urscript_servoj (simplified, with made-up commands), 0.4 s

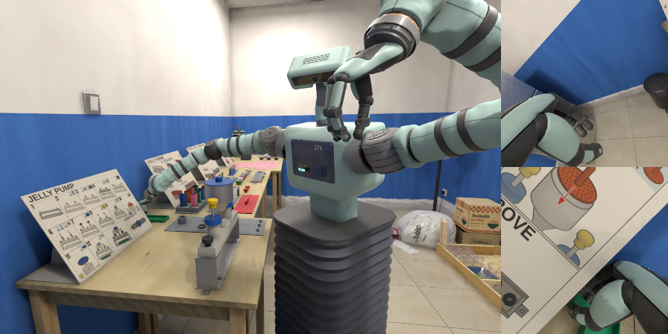R joints 56 74 -82 51 89 -31 57, 540 -637 13, 5 5 -100, 74 -67 0, 9, tips 13 30 103, 18 51 105, 3 52 104. L joints 73 103 -29 105 133 -102 55, 435 388 447, 1 1 -100, -100 9 0, 20, tips 12 -23 104, 17 -56 106, 3 -55 105. Torso joints 255. Base. Camera 743 613 467, -54 -82 -18, -83 55 -2
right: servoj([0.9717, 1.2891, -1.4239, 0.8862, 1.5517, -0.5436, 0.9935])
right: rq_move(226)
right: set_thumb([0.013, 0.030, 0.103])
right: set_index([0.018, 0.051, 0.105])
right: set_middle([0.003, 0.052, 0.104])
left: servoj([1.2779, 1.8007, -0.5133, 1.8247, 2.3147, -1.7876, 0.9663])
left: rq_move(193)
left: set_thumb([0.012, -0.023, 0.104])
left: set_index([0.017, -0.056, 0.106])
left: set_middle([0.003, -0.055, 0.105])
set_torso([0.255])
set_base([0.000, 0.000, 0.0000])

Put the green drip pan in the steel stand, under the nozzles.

right: servoj([0.9752, 1.2933, -1.4260, 0.8961, 1.5438, -0.5472, 1.0060])
right: rq_move(255)
right: set_thumb([0.015, 0.047, 0.096])
right: set_index([0.017, 0.038, 0.099])
right: set_middle([0.004, 0.046, 0.102])
left: set_middle([0.003, -0.056, 0.105])
set_base([0.000, 0.000, 0.0001])
